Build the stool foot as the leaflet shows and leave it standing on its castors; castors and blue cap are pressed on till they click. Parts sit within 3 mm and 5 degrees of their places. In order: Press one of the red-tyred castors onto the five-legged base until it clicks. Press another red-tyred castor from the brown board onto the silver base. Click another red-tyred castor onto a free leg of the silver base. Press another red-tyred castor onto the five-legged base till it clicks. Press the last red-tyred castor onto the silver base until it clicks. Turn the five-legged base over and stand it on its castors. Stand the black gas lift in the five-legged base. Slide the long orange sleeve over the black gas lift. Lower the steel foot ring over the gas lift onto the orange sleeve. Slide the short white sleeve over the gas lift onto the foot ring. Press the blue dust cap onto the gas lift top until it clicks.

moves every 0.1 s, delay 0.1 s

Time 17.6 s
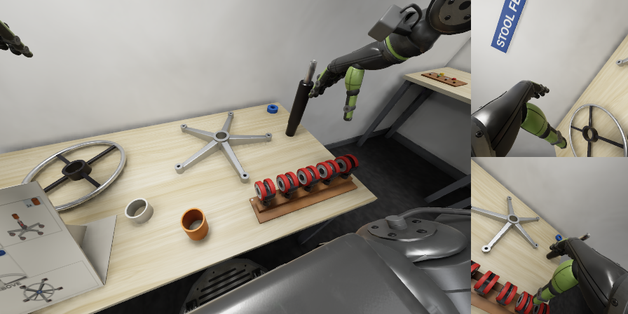C548 R558550341499600500463500593096t515488623i521606624m504606625r487607622l472604602e620516265 L388525327459588523509529405096t515512623i521394624m504394625r487393622l472396602e375530240 E479548

L476486456502503506500
L476486457502503506500
L479488463502502505500
L484491472501502504500
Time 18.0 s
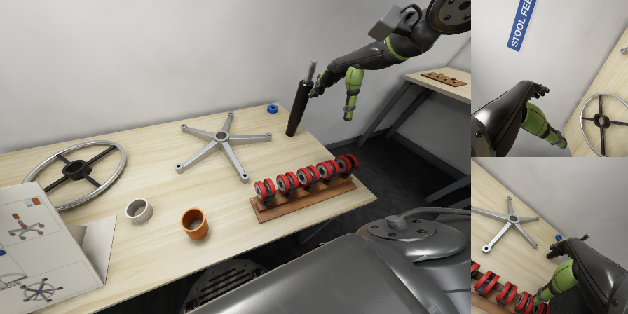C548 R558550341499600500463500593096t515488623i521606624m504606625r487607622l472604602e620516265 L378519309452583528503533406096t515512623i521394624m504394625r487393622l472396602e370534224 E479548

L490494483
L496498494
hold
L500500501500500500500
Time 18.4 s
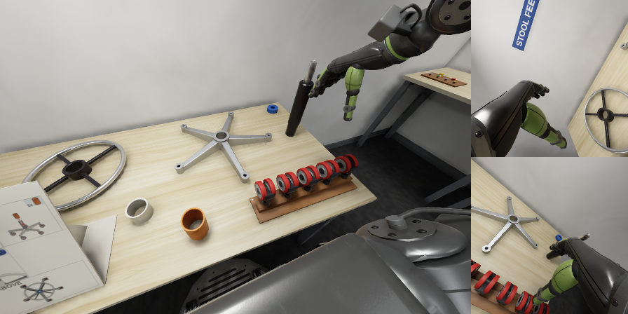C548 R558550341499600500463500593096t515488623i521606624m504606625r487607622l472604602e620516265 L375517304451582528501533406096t515512623i521394624m504394625r487393622l472396602e370535219 E479548

hold
R500499500
B496501500
B485503499
B470506497
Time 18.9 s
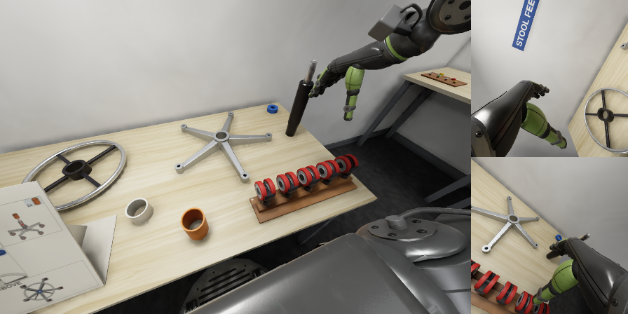C548 R559550341500600499463500593096t515488623i521606624m504606625r487607622l472604602e620516263 L375518304451582528501533406096t515512623i521394624m504394625r487393622l472396602e370535217 E479548

B457509496
B449511495
B445511495
B448511495
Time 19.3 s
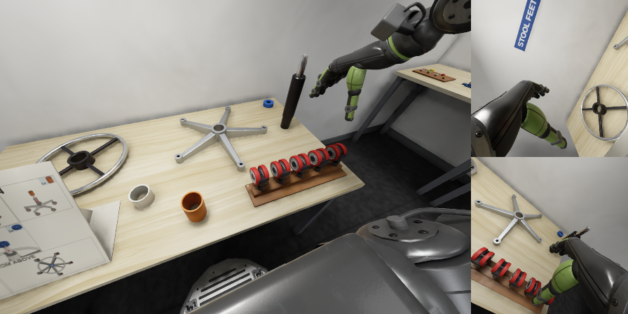C548 R559549341499600500463500593096t515488623i521606624m504606625r487607622l472604602e621516261 L375517304451582529501533406096t515512623i521394624m504394625r487393622l472396602e370535216 E479548

B455509496
B466507497
B479504498
hold
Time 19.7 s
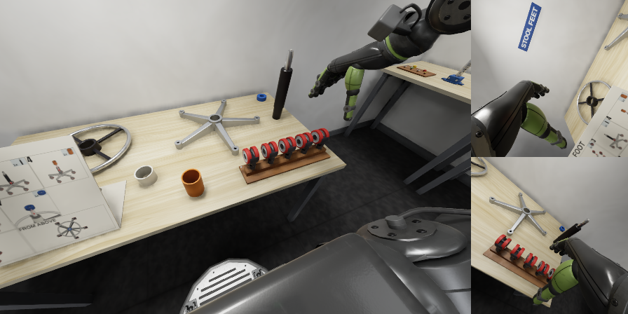C547 R558549342499600500463500593096t515488623i521606624m504606625r487607622l472604602e620516266 L375517305451582529501534406096t515512623i521394624m504394625r487393622l472396602e369535221 E479548

hold
hold
hold
hold
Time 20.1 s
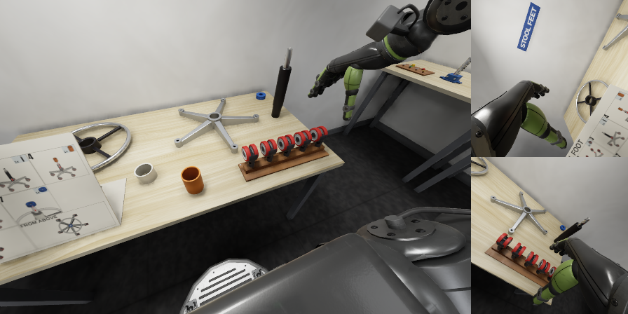C548 R558550341499600499463501593096t515488623i521606624m504606625r487607622l472604602e620516264 L375518305451583528501533406096t515512623i521394624m504394625r487393622l472396602e370535219 E479548

L500498497
hold
hold
hold
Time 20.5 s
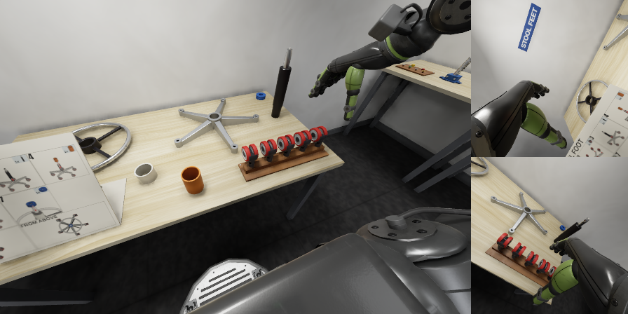C548 R559550341499600500463500593096t515488623i521606624m504606625r487607622l472604602e620516265 L375517305451582529501533406096t515512623i521394624m504394625r487393622l472396602e370535220 E479548

E512498
E538495
E571490
E601486
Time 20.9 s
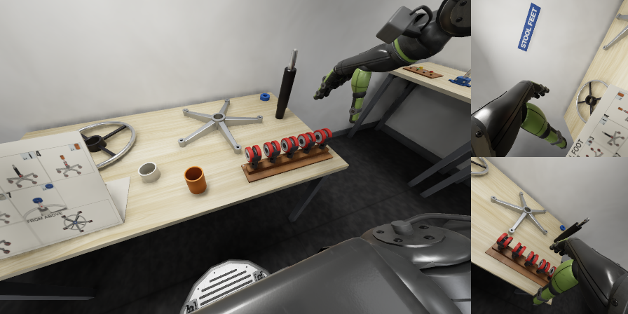C547 R568550336499600500471500596096t515488623i521606624m504606625r487607622l472604602e622516254 L382518315454582533493533406096t515512623i521394624m504394625r487393622l472396602e369535231 E484547

E617483
E615483
E595486
E561491
